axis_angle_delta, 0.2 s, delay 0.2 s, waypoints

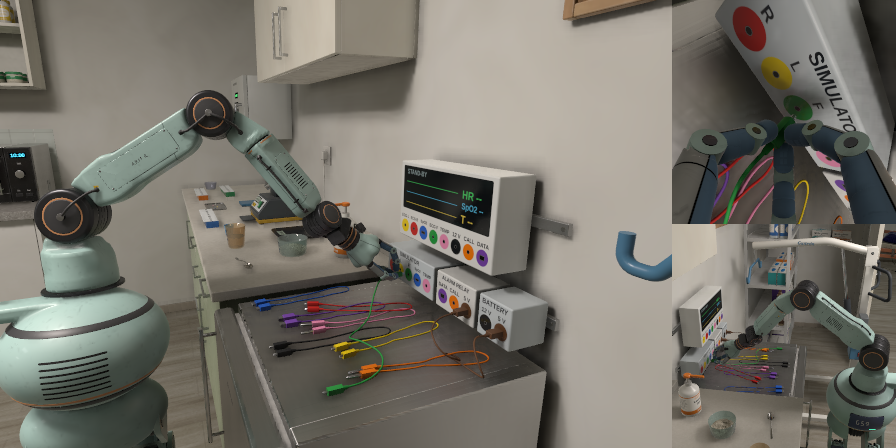R -172 -734 88, -4 -78 -62, -87 -27 40, 9, tips 0 -15 146, 8 5 144, -12 7 146. Base. Camera -1095 -196 483, 90 -36 -24, -38 -93 0

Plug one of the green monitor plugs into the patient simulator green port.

position: 0.1 -0.4 0.0; rotation: 0.89 -0.36 0.27 1.8; gripper: 0.0; thumb: 0.0 0.5 -0.2; index: -0.1 0.0 0.0; middle: 0.3 -0.6 -0.2
base: 0.0 0.0 0.0
